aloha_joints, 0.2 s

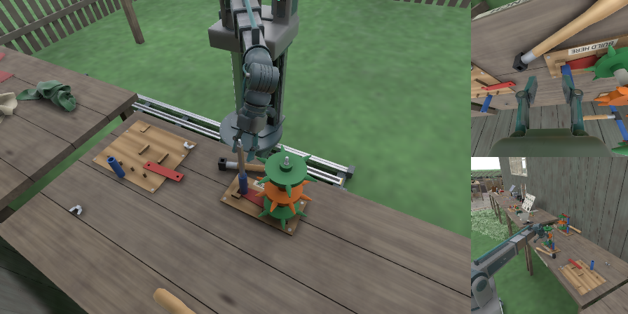R joints -35 90 100 102 -18 -73 49, 686 365 870, 42 -7 -91, 19 98 2, 46. Torso joints 583. Base. Camera 1124 645 1465, -53 -38 -76, -51 86 -7
[-0.612, 1.575, 0.100, 0.102, -0.313, -1.267, 0.857, 0.48, 0.583, 0.000, 0.000, 0.000]

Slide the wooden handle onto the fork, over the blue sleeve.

[-0.606, 1.578, 0.116, 0.118, -0.268, -1.440, 1.134, 0.48, 0.583, 0.000, 0.000, 0.000]
